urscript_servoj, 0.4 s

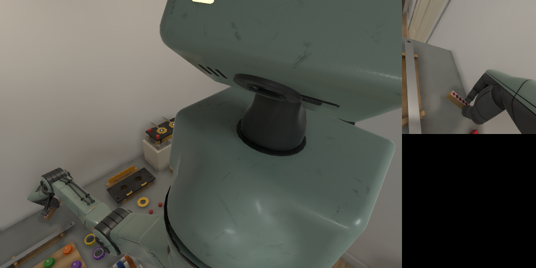R joints 80 41 50 8 -53 -33, 240 -746 81, -17 -13 -98, 59 -81 0, 0, tips 19 42 148, 22 67 150, 8 52 83, -13 48 73. Torso joints 754. Base. Camera 209 67 931, -58 -53 -62, -70 71 5
servoj([1.3961, 0.7174, 0.8781, 0.1437, -0.9290, -0.5765])
rq_move(255)
set_thumb([0.019, 0.042, 0.148])
set_index([0.022, 0.067, 0.150])
set_middle([0.008, 0.052, 0.083])
set_ring([-0.013, 0.048, 0.073])
set_torso([0.754])
set_base([0.000, 0.000, 0.0000])

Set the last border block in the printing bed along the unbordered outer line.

servoj([1.3981, 0.6976, 1.2172, 0.1712, -1.2136, -0.6408])
set_thumb([0.021, 0.056, 0.144])
set_index([0.024, 0.054, 0.146])
set_middle([0.008, 0.052, 0.078])
set_ring([-0.013, 0.050, 0.069])
set_base([0.000, 0.000, 0.0004])
